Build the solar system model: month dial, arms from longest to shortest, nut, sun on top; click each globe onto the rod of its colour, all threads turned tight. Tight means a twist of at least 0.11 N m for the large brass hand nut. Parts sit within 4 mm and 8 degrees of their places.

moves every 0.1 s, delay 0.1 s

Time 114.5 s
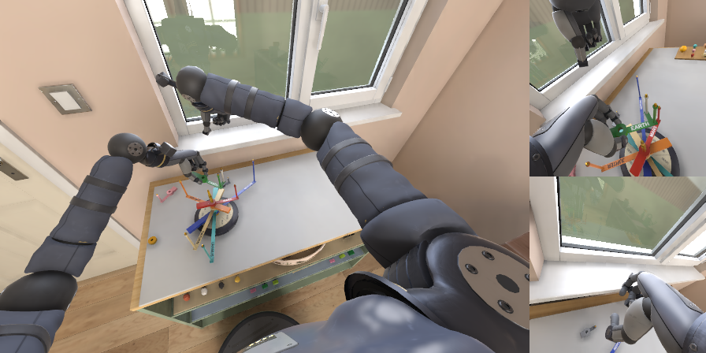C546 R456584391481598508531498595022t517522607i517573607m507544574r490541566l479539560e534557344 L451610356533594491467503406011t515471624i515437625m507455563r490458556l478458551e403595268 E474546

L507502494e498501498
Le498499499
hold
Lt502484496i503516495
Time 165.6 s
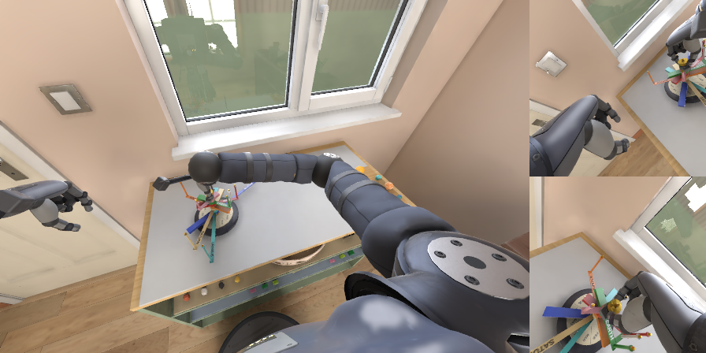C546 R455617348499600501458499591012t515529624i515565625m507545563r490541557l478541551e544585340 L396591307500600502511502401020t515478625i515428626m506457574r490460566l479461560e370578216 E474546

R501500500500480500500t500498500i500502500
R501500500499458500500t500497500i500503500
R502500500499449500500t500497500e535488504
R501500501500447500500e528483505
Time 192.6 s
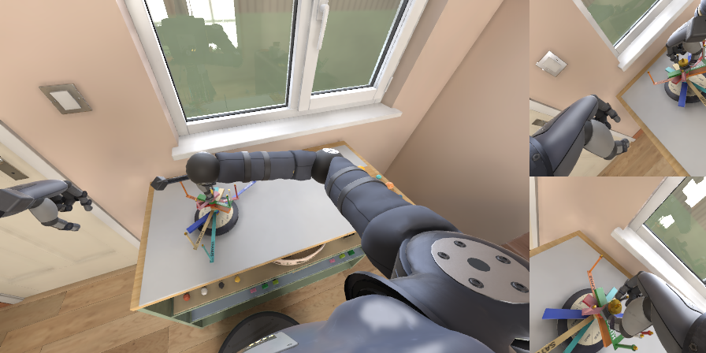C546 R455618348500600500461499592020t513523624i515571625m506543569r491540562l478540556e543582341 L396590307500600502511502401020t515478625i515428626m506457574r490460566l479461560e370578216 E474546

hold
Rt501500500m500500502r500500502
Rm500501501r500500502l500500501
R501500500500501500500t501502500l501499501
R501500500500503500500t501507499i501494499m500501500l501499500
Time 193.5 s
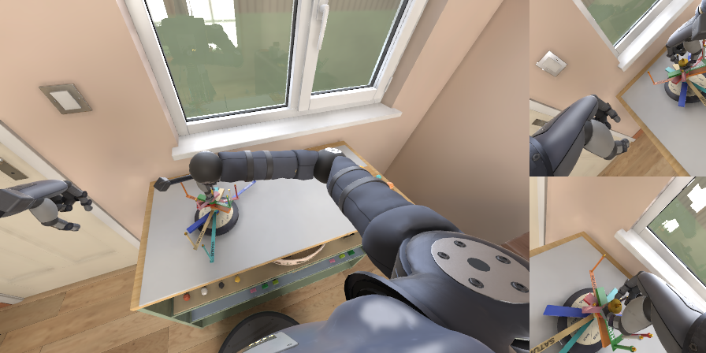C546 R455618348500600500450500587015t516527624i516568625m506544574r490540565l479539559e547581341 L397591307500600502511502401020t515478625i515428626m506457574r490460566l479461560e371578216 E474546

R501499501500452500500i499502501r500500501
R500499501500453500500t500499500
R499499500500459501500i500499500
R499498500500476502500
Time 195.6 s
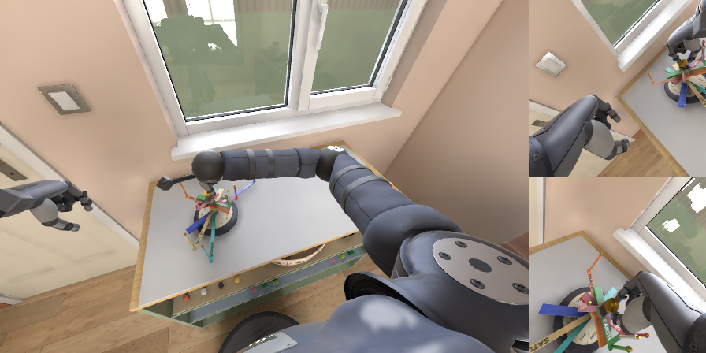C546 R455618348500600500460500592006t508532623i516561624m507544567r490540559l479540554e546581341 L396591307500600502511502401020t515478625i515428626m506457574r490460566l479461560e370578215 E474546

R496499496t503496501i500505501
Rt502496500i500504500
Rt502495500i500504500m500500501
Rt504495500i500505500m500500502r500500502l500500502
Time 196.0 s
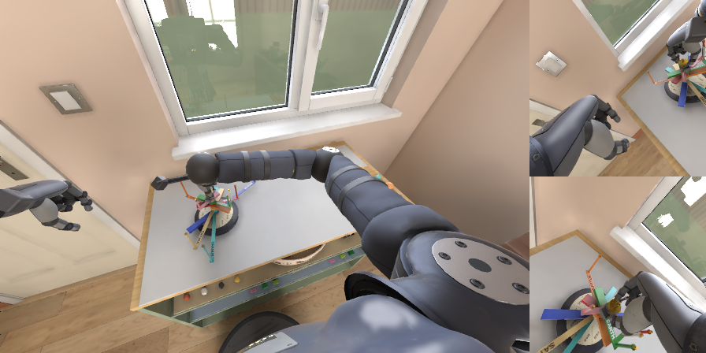C546 R455618348500600501463499593014t510527624i515567625m507544569r490540560l478540555e543581341 L396591307500600502511502401020t515478625i515428626m506457574r490460566l479461560e370578216 E474546

Rm500499503l501499503
Rt503498500m500499504r500500502
R501500500r500500502l501499502
Rt502500501m499500502r500500502l500500502
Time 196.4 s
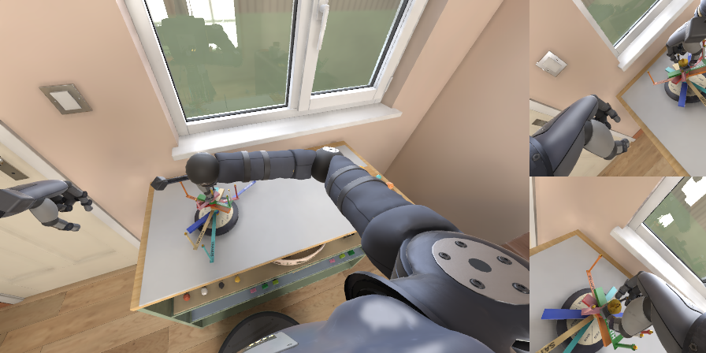C546 R455618348500600501463500593020t514522624i515572625m507543572r490540563l479539557e543581341 L396591307500600502511502401020t515478625i515428626m506457574r490460566l479461560e370578216 E474546

Rr500500502
hold
Rm500500501r500501501
Rr500501501
Rt500501500i500498500
R499500499500502500500
R499500499500499500500
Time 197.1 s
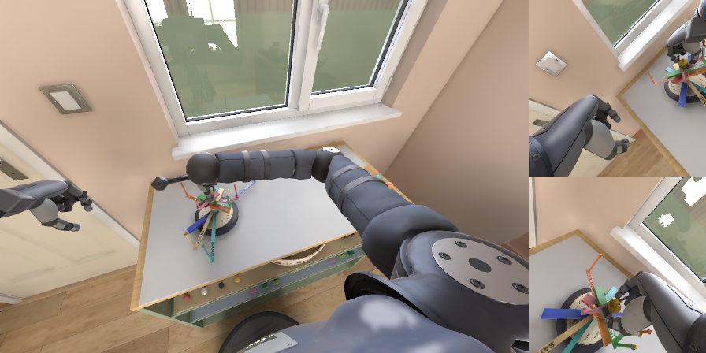C546 R455618348500600500463500593019t515523625i516571626m506543574r490540566l479539559e543581341 L396591307500600502511502401020t515478625i515428626m506457574r490460566l479461560e370578216 E474546

R499500500500478500500
R500500500500457500500e535491504
R502499500500448500500
R502499500500447500500t500501500e530486503
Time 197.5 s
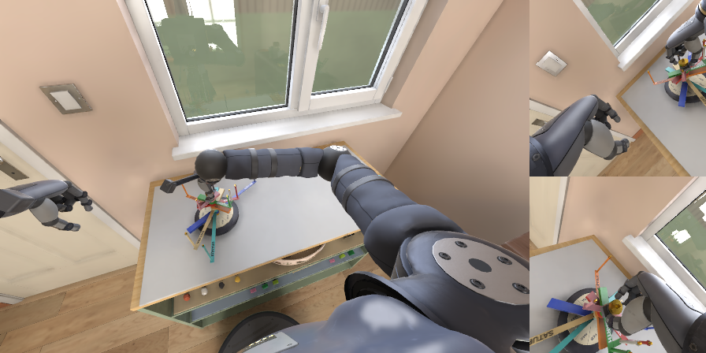C546 R455619348501600500437500577019t515523625i516570626m506543574r490540566l479539559e550580342 L397591307500600502511502401020t515478625i515428626m506457574r490460566l479461560e371578216 E474546

R500499500500451501500e520485503
R499499501499455501500
R499499501499465501500
R500499501500482501500
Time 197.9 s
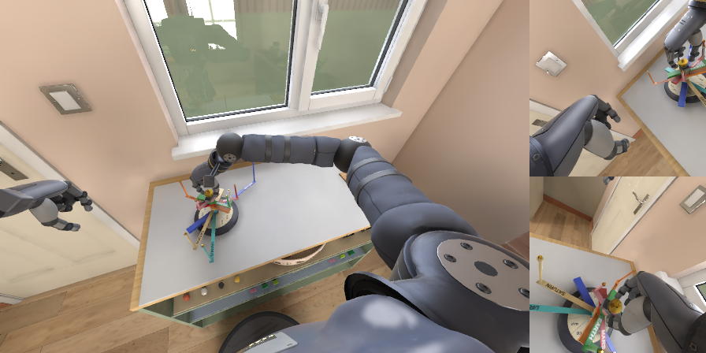C546 R455618348501600500400501509018t515524625i516570626m506543574r490540566l479539559e558574343 L396591307500600502511502401020t515478625i515428626m506457574r490460566l479461560e371578216 E474546

hold
hold
Rt500506500i500495500
hold
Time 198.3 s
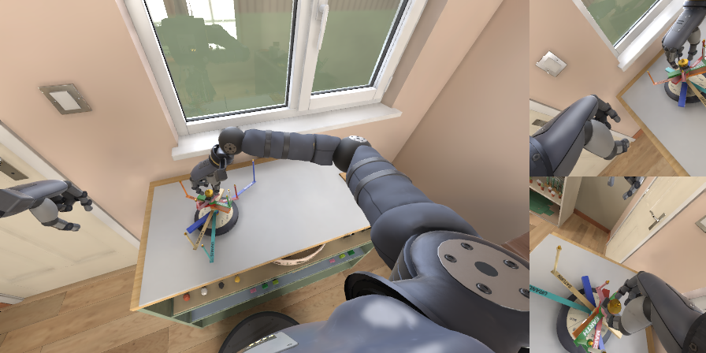C546 R455618348500600501400500499018t515524625i516570626m506543574r490540566l479539559e558574343 L396591307500600502511502401020t515478625i515428626m506457574r490460566l479461560e370578216 E474546

Rt500506500i500495500
Rt500501500i500495500
Rt500505499i500496499
Rt501514496i502487496m500501498r500500498l500500499
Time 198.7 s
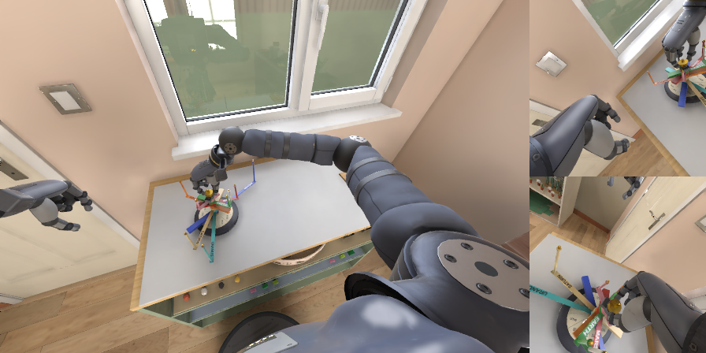C546 R455618348500600501400500500011t515528625i516566626m506543574r490540566l479539559e558574343 L396591307500600502511502401020t515478625i515428626m506457574r490460566l479461560e370578216 E474546

Rt502523492i503479492m500500497r500500497l501500497
Rt502525491i503477492m500500497
R500500499500508500500t502525491i503477492m500500497r500500497l501501497
R500500499500524500500m500500497r500500497l500500498
R500500500500537500500m500500497l500500498
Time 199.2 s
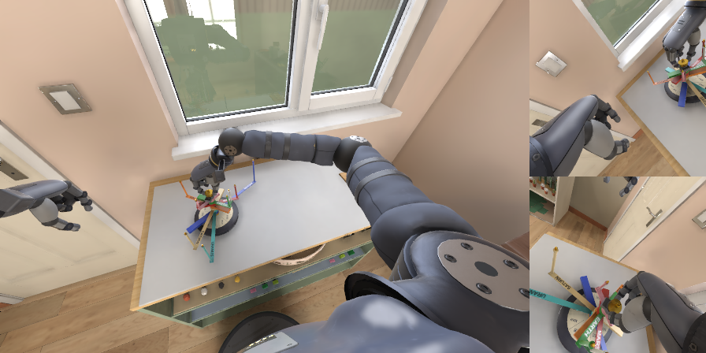C546 R455618347500600500400500509010t513530624i515565625m506544570r491540562l479540556e558574343 L396591307500600502511502401020t515478625i515428626m506457574r490460566l479461560e370578216 E474546

R500500501500543500500t506524491i503477491m500500497r500500497l500500498
R500500501500544500500t510524491m500500497l500501498
R501500502500545500500
R501500502500545500500t516525492m500500497r499501498l500501498e470504499
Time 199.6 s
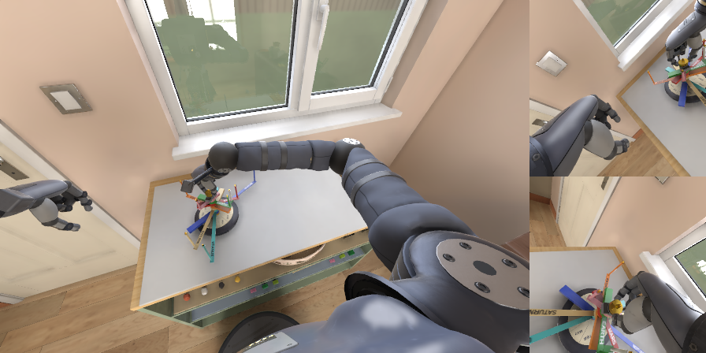C546 R455618348501600500424500565008t508531624i515564625m506544567r491540559l479540553e555576343 L397591307500600502511502401020t515478625i515428626m506457574r490460566l479461560e371578216 E474546

R498499497500544501500
R497499495500537500500t508514496i502487496m500500499r500500499
R493498494500520500500t501499500i500502500m500500501r501499501l500500501
Rt499494501i499505501m500500502
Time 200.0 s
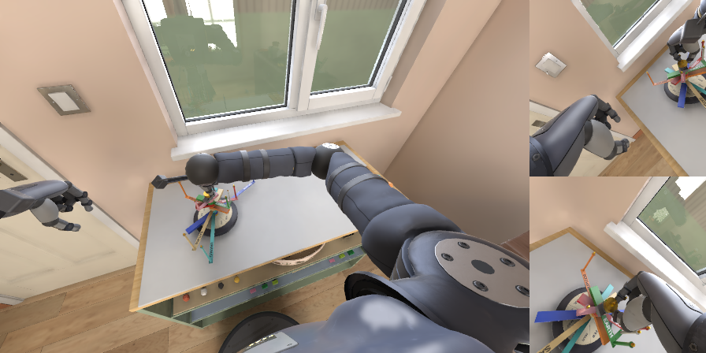C546 R456619348500600501474499596002t507535622i516561624m506544565r490540558l478541552e541579341 L396591307500600502511502401020t515478625i515428626m506457574r490460566l479461560e370578215 E474546

Rt502493501i500506501r500500501 L498500498
Rt504494501i500505501
Rt503493500i500506500m500500502r500500501l500499501 L500500500
Rt505493501i499506500m500500502r500500502l501499504 L501500501
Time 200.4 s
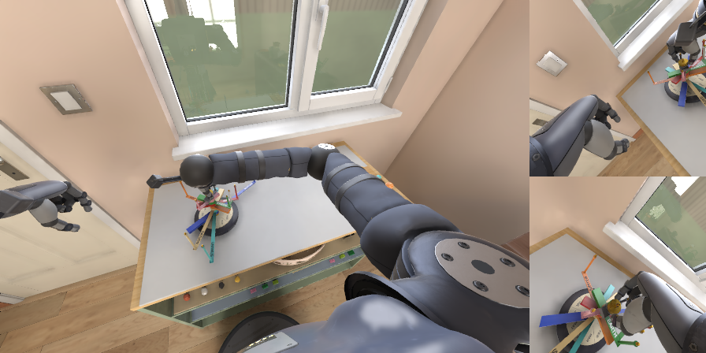C546 R455618348500600501474499596013t508527623i515568625m506544566r491540559l478541553e540579341 L396591307500600502511502401020t515478625i515428626m506457574r490460566l479461560e370578215 E474546

Rt505495501i500504500m500500506
R502500500t504499500i500501500m500500506r499501504l500499504 L501500501
Rr499500504l500499502
Rt502500500r500500504l500500502
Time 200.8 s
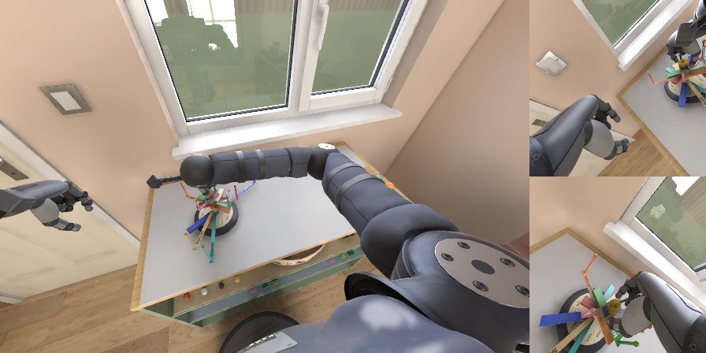C546 R455618348500600500474499596020t514522624i515572625m506543573r490541563l478539558e541579341 L397591308500600502511502401020t515478625i515428626m506457574r490460566l479461560e370578216 E474546

Rm500500501r500500502l500500502
Rm500500501r500500502
R499500500 L500500499
hold
R500496500
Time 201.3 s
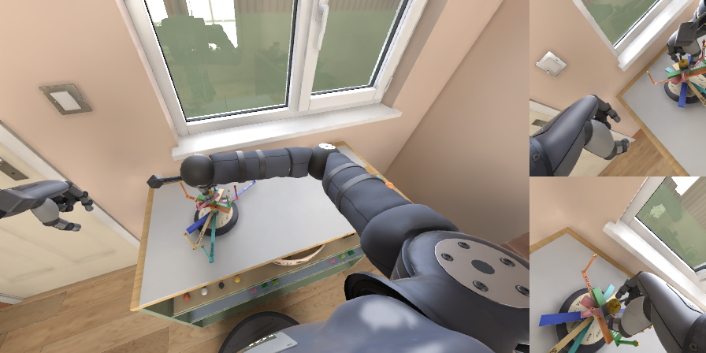C546 R455618348500600500473500596021t515522624i515572625m506543574r490540566l478539560e540579341 L396591307500600502511502401020t515478625i515428626m506457574r490460566l479461560e370578216 E474546

R502487501
R509478503
R523473508e521484506
R536474513500501500500t500493500i500507500e535484506
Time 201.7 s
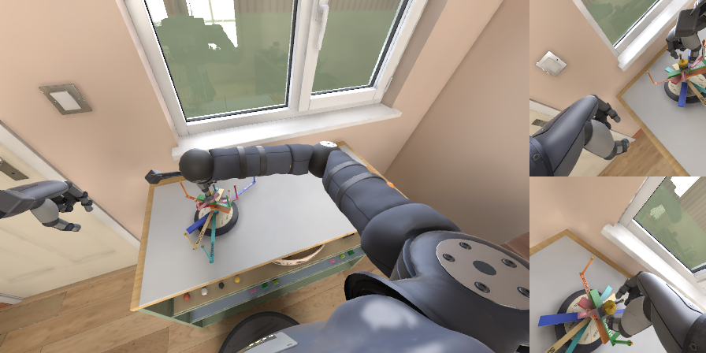C546 R458612349500600500473500596021t515522624i515572625m506543574r490540566l478539560e545575343 L397591307500600502511502401020t515478625i515428626m506457574r490460566l479461560e371578216 E474546

R546482516500502500500t500491500i500508500e545490503 L501499500
R551492517500503500500e549496498
R551499518500505500500e549499494
R551504518500507500500t500499500e549498491
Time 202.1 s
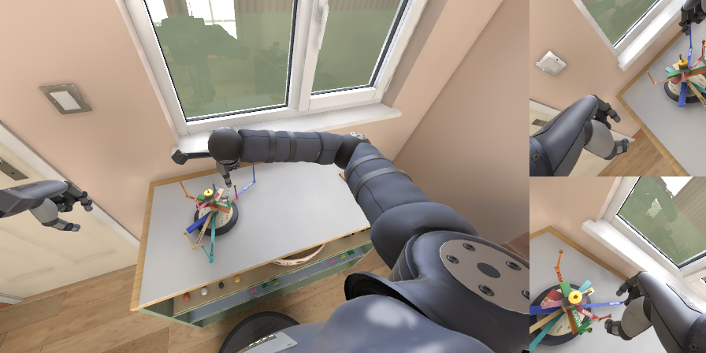C546 R474605355500600501476499597032t515514624i515579625m506543574r490540566l478539560e559572343 L396591307500600502511502401020t515478625i515428626m506457574r490460566l479461560e370578216 E474546

R551507518500508500500e548498488
R551508518500508499500e546498485
R551509518500508499500e543496483
R550509518500509500500
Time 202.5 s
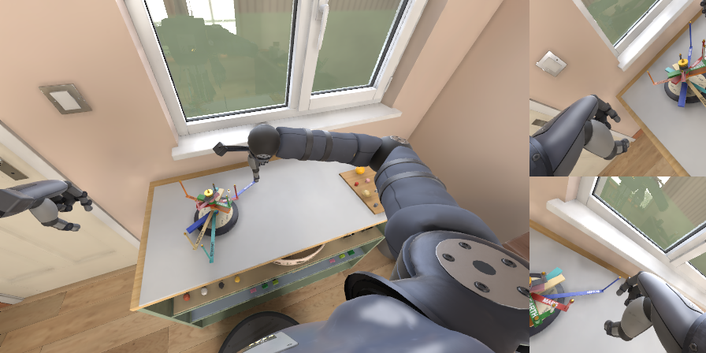C546 R497608363500600501487499599034t515513624i515580625m506543574r490540566l478539560e581571338 L396591307500600502511502401020t515478625i515428626m506457574r490460566l479461560e370578216 E474546

R550509518500509500500
R550509518500508500500
R551509517500508500500
R551509517500509500500
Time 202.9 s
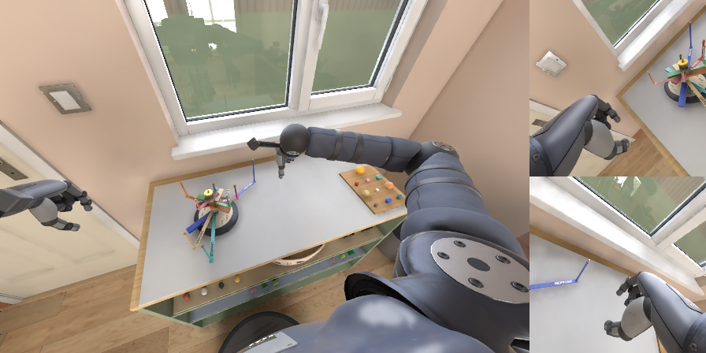C546 R521612372500600501501499600034t515513624i515580625m506543574r490540566l478539560e602568326 L396590307500600502511502401020t515478625i515428626m506457574r490460566l479461560e370578216 E474546

R551509518500509500500
R550509518500508499500
R550509518501508499500
R550509518501509500500
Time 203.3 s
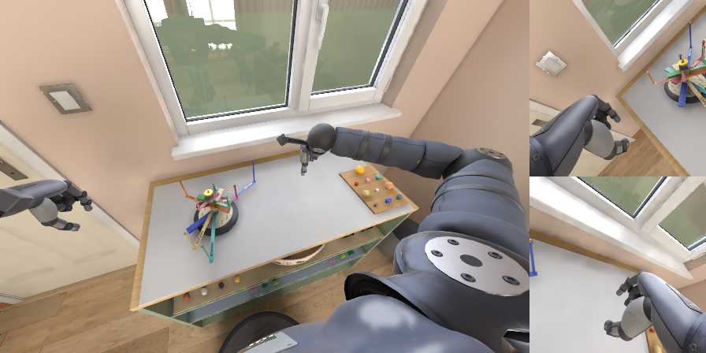C546 R540616378500600501512499599034t515513624i515580625m506543574r490540566l478539560e611565319 L396590307500600502511502401020t515478625i515428626m506457574r490460566l479461560e370578216 E474546

R551509518500509500500
R551509517500508500500
R550509517501508500500
R550509517501509500500
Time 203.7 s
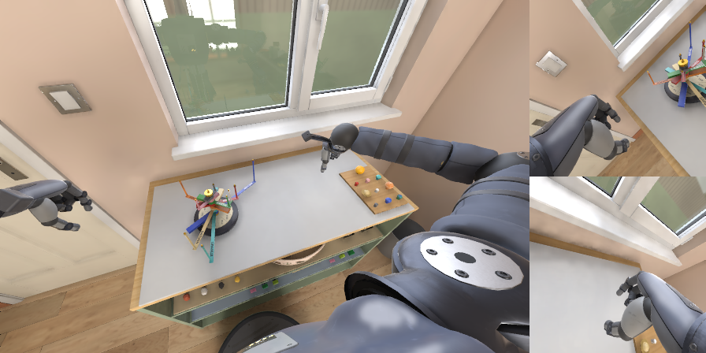C546 R565620387500600501526499597034t515513624i515580625m506543574r490540566l478539560e620560308 L396590307500600502511502401020t515478625i515428626m506457574r490460566l479461560e370578216 E474546

R550509518500509500500
R551510518500508499500
R550511518501508499500
R550512517501508500500
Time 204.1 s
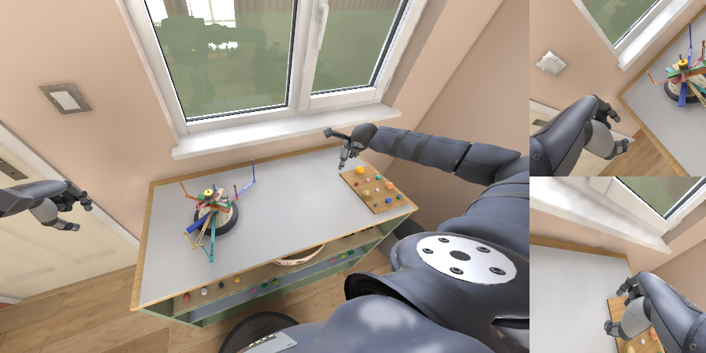C546 R584624394500600501537499593034t515513624i515580625m506543574r490540566l478539560e621558306 L396590307500600502511502401020t515478625i515428626m506457574r490460566l479461560e370578216 E474546

R549513517500507500500
R547515517500505500500
R542519515
R534520512
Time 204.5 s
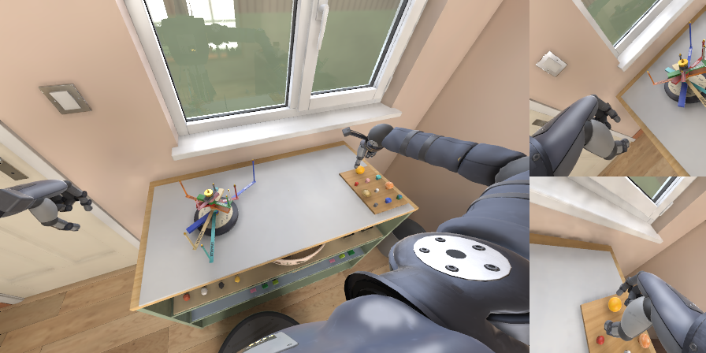C546 R605630402500600501546499589034t515513624i515580625m506543574r490540566l478539560e621559306 L396590307500600502511502401020t515478625i515428626m506457574r490460566l479461560e370578216 E474546

R519519507
R507514503e497502505
R502507500
hold
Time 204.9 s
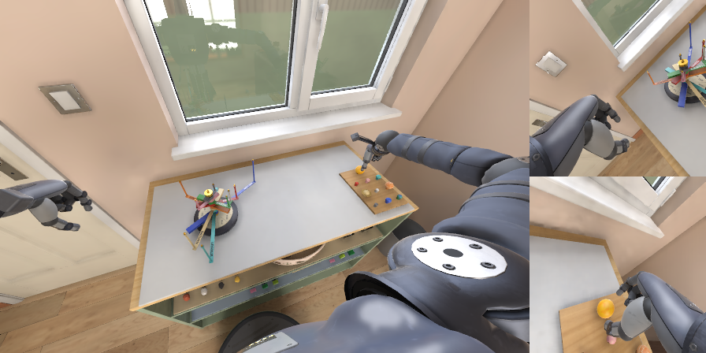C546 R615638405500600501546499589034t515513624i515580625m506543574r490540566l478539560e619562308 L396591307500600502511502401020t515478625i515428626m506457574r490460566l479461560e370578216 E474546

hold
hold
R499505501
R498510501500500499500
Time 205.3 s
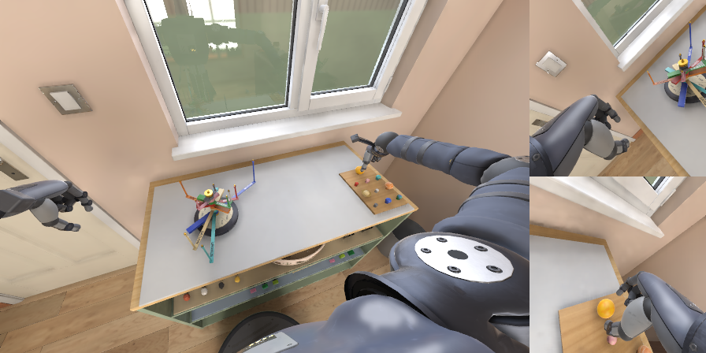C546 R615638405500600502546498589034t515513624i515580625m506543574r490540566l478539560e619562309 L396591307500600502511502401020t515478625i515428626m506457574r490460566l479461560e370578216 E474546

R498512501
R500511501
R500510501
R500509500
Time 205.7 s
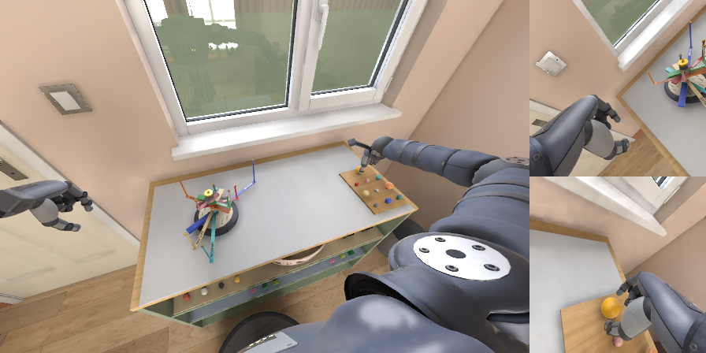C546 R615644406501600502546498589034t515513624i515580625m506543574r490540566l478539560e618564310 L396591307500600502511502401020t515478625i515428626m506457574r490460566l479461560e370578216 E474546

R500506500
hold
hold
Rt500505500i500496500
Ri500495500
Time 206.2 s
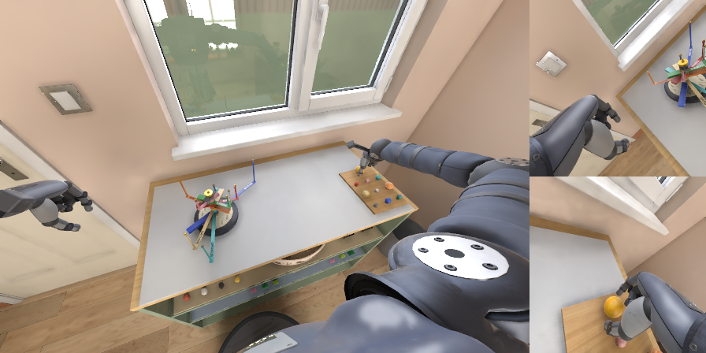C546 R615646406501600502546498589034t515513624i515580625m506543574r490540566l478539560e617565311 L396591307500600502511502401020t515478625i515428626m506457574r490460566l479461560e370578216 E474546

Rt500505500i500495500
Rt500504500i500495500
Rt500504500i500496500
Rt500504500i500496500
Rt500504500i500499500
Ri500496499l501500499
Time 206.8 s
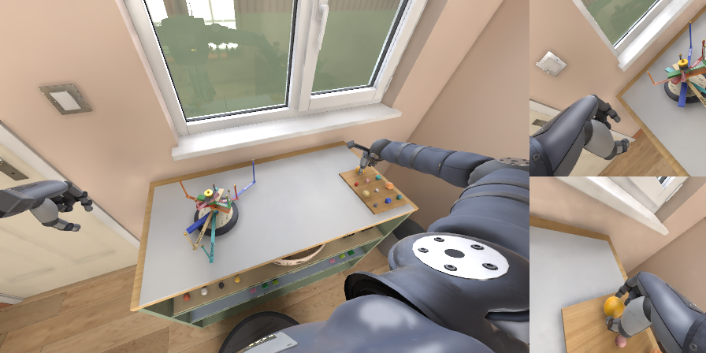C546 R615646406501600502546498589023t515520624i515573625m506543574r490540566l478539560e617565311 L396591307500600502511502401020t515478625i515428626m506457574r490460566l479461560e370578216 E474546

Rt501509498i501490498m500500497r500500497l501500498
Rt501513497i502485497l501500497
R500498499m500500497r500500497
R500490499t501514497i502486497m500500497r500500497l501500497
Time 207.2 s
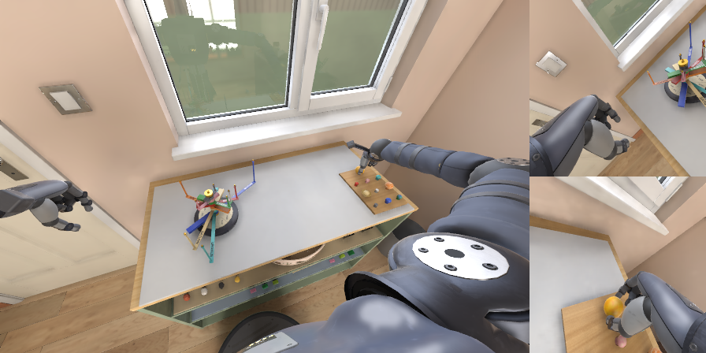C546 R615646406501600502546498589021t515522624i515571625m506543571r490540563l479539557e617565311 L396591307500600502511502401020t515478625i515428626m506457574r490460566l479461560e370578216 E474546

R498480499500499500500i501486497m500500497r500500497
R485470495500498500500m500500497r500500497l501501498
R471466490500496500500m500500497r500500497l500500498
R463465487500493500500
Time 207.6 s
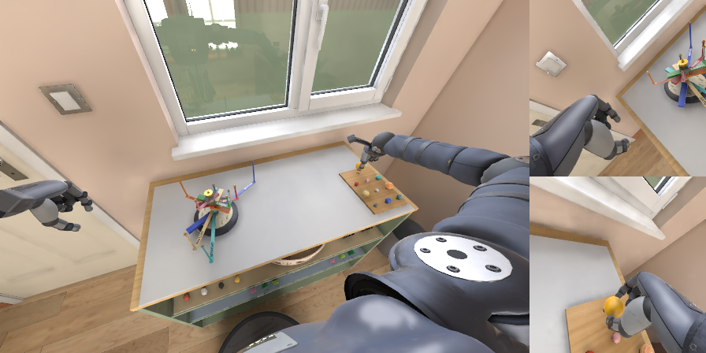C546 R609634404501600502543498590021t515522624i515571625m506544567r490540560l479540554e620560307 L396591307500600502511502401020t515478625i515428626m506457574r490460566l479461560e370578216 E474546

R460467486500491500500m500500497r500501497l500500498
R458468486500489501500
R458470485499488501500
R457471485499488500500m500501498r499501499l500501499
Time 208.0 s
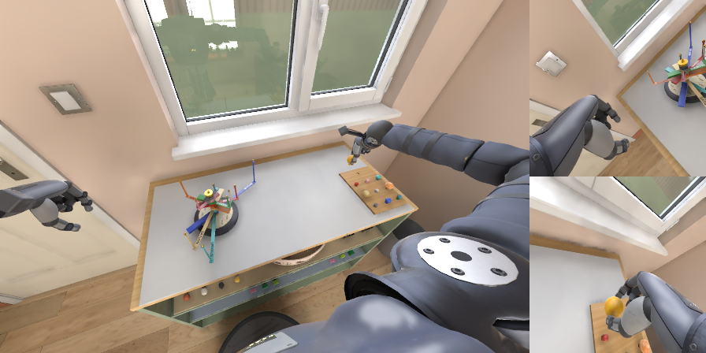C546 R591620398501600502529498596021t515522624i515571625m507544564r490541557l479540552e623556303 L396591307500600502511502401020t515478625i515428626m506457574r490460566l479461560e370578216 E474546

R455474484500488500500
R453478484500488501500
R452481484499488501500r500502499l500501499
R451484483499488500500
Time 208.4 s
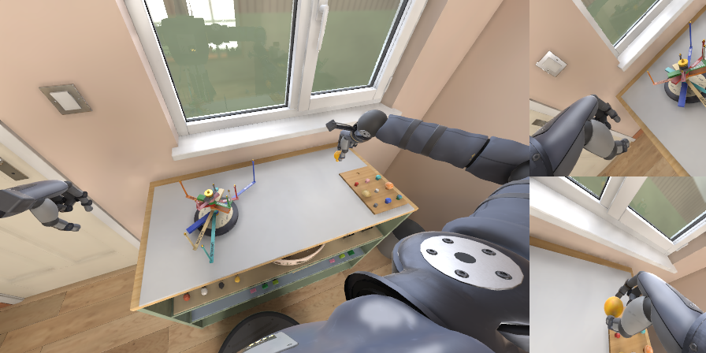C546 R574611391500600502514497599021t515522624i515571625m507545563r490542557l478541552e623556304 L396591307500600502511502401020t515478625i515428626m506457574r490460566l479461560e370578216 E474546

R451487483500489500500
R450490483500489500500
R449493482500488500500e488506519
R448496482500488501500
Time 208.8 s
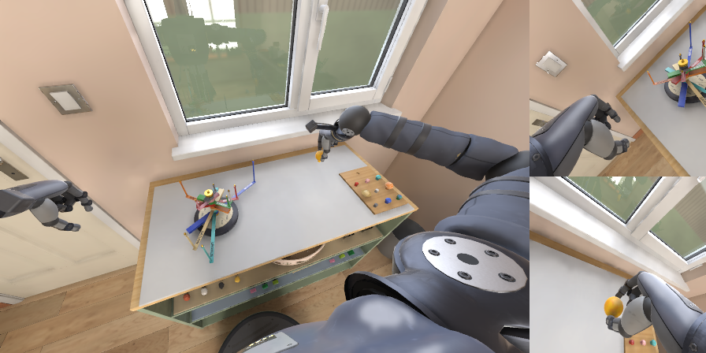C546 R552606384500600502497498600021t515522624i515571625m507545563r490543556l478541551e619559309 L396591307500600502511502401020t515478625i515428626m506457574r490460566l479461560e370578216 E474546

R449498482500488501500
R449500482499488500500
R449500482499488500500
R449499483500488500500
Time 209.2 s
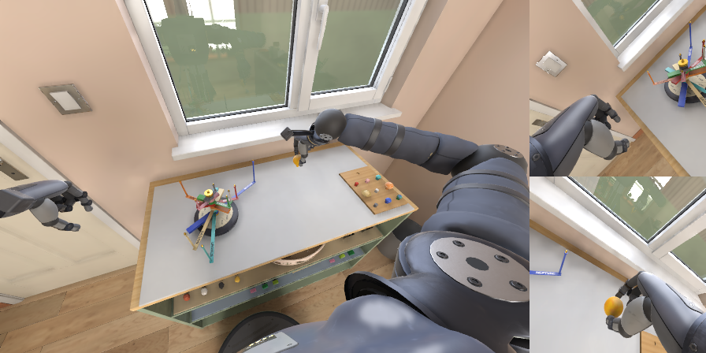C546 R530605376500600502479498598021t515522624i515571625m507545563r490543556l478541551e612562318 L396591307500600502511502401020t515478625i515428626m506457574r490460566l479461560e370578216 E474546

R448498482500488500500
R448498482500489501500e466509525
R449498482500489501500e466506523
R449497482500488500500
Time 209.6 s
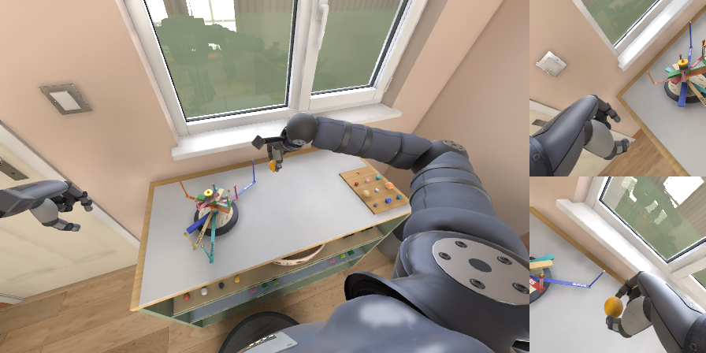C546 R505604367499600502460498592021t515522624i515571625m507545563r490543556l478541551e595568332 L396591307500600502511502401020t515478625i515428626m506457574r490460566l479461560e370578216 E474546

R449496482500488500500
R449496482500488500500
R449497482500488500500
R449498482500489501500e456502514
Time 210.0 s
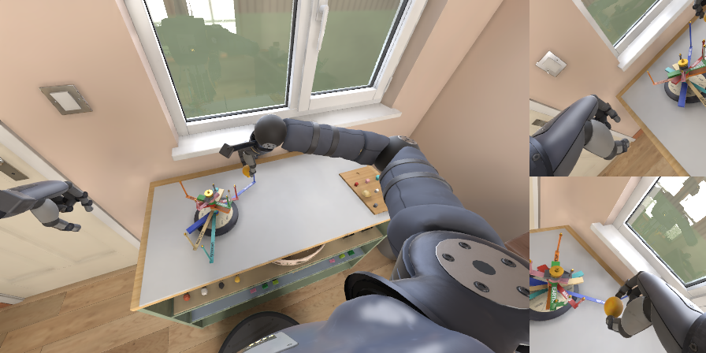C546 R485603360499600502446498584021t515522624i515571625m507545563r490543556l478541551e581571338 L396591307500600502511502401020t515478625i515428626m506457574r490460566l479461560e370578216 E474546

R450499482500491501500t499514497e457499512
R453501483500494500500e455503508
R458503485500496500500e459504505
R469506489
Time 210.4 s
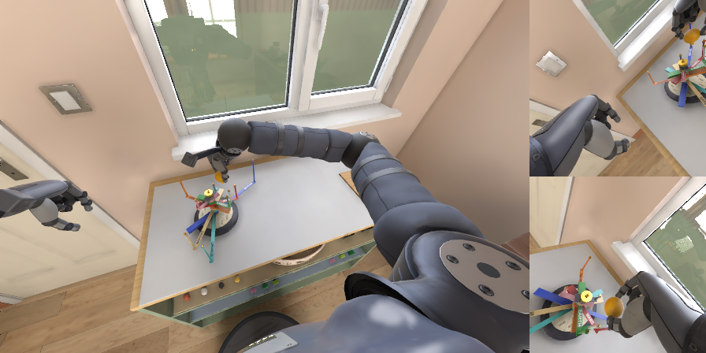C546 R464603352499600501436498577021t514522624i515571625m507545563r490543556l478541551e562571343 L396591307500600502511502401020t515478625i515428626m506457574r490460566l479461560e370578216 E474546

R481505493
R492502497t502514497
hold
R501500500
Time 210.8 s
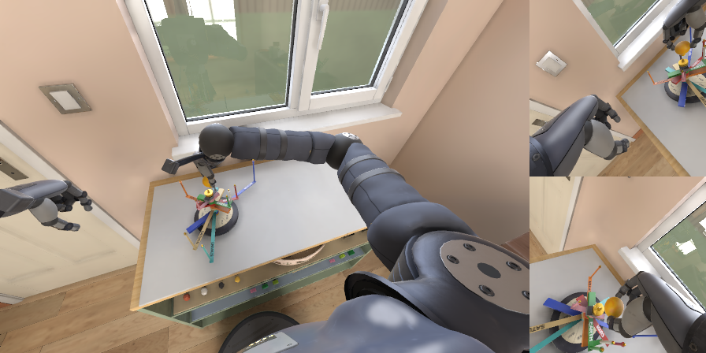C546 R457604350499600502436498576021t514522624i515571625m507545563r490543556l478541551e552572344 L396591307500600502511502401020t515478625i515428626m506457574r490460566l479461560e370578216 E474546

hold
R499500499
R496501496
R493502493
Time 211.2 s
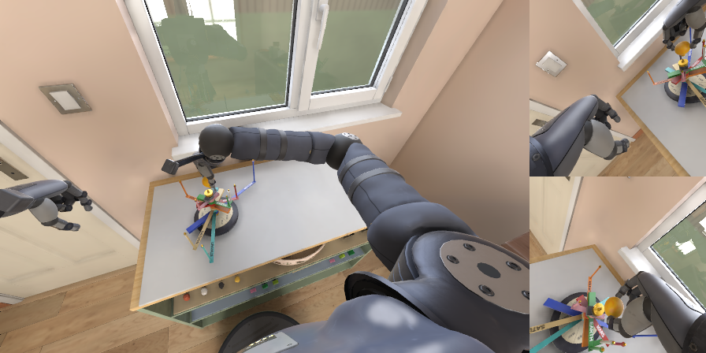C546 R456605349499600502436498577021t514522624i515571625m507545563r490543556l478541551e551572344 L396590307500600502511502401020t515478625i515428626m506457574r490460566l479461560e370578216 E474546

R494503494
R497503497
R499504499
R500505500
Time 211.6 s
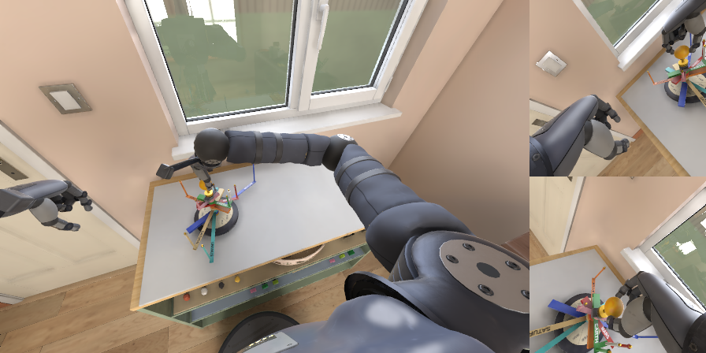C546 R454606348499600502436498577021t514522624i515571625m507545563r490543556l478541551e550573344 L396591307500600502511502401020t515478625i515428626m506457574r490460566l479461560e371578216 E474546

hold
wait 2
Rt502510498i502489498
Rt501504500i501496500
Rt500499500i500501500
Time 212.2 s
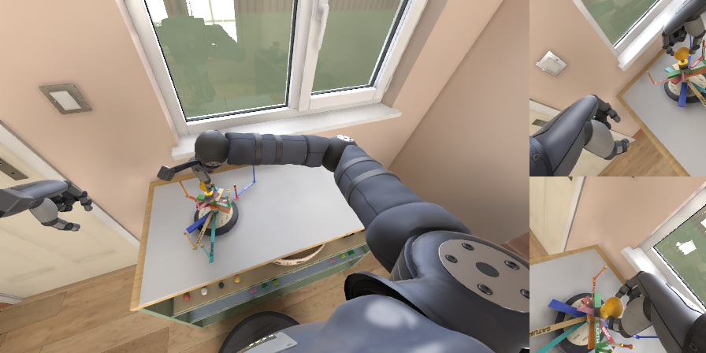C546 R454607348499600502436498577021t514522624i515571625m507545563r490543556l478541551e550574343 L396591307500600502511502401020t515478625i515428626m506457574r490460566l479461560e370578216 E474546

R500501500t499498500i499502500
Rt500498500i500503500
Ri500502500
Rt500499500
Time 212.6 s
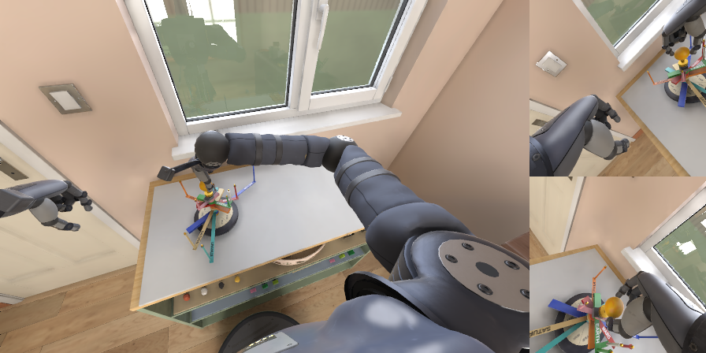C546 R454607348499600502436498576026t514519624i515574625m507545563r490543556l478541551e550574343 L396591307500600502511502401020t515478625i515428626m506457574r490460566l479461560e370578216 E474546

hold
R500498500m500500501r500499501l500500501
R500491500m500499505r500498504l500499503
R500484500t501505500i500496500m500499511r500497510l501498509
R500485499i500495500
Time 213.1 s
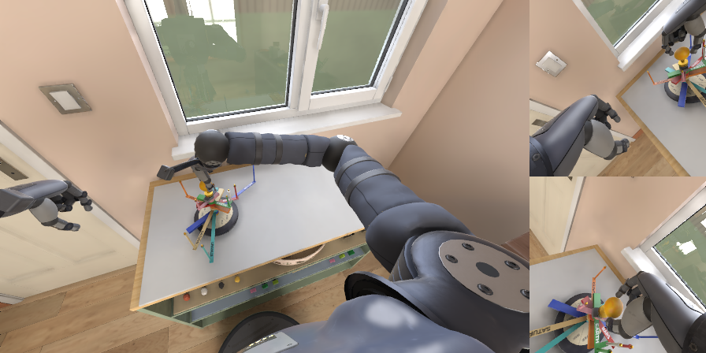C546 R454605348499600502436498577026t514519624i515575625m507544566r490541558l478541553e549572344 L396591307500600502511502401020t515478625i515428626m506457574r490460566l479461560e370578216 E474546

R500490499t501505500i500495500
R500495500t500504500i500495500
Rt500504500i500495500
Rt500504500i500495500
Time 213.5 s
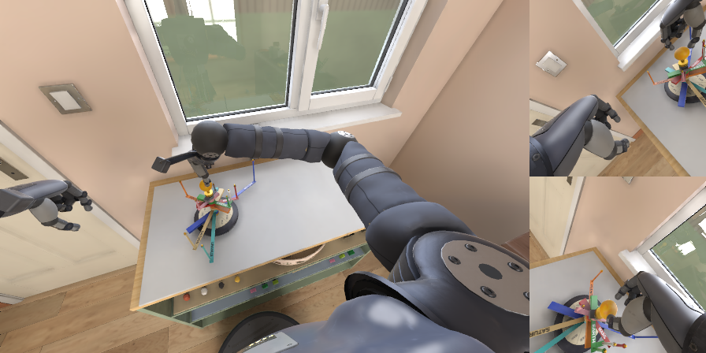C546 R454601348499600502436498577018t515524624i515569625m507543574r490540566l479539560e549571344 L396590307500600502511502401020t515478625i515428626m506457574r490460566l479461560e370578216 E474546

Rt500504500i500494500
Rt500504500i500494500
Rt500504500i501494500
Rt500504500i501494500
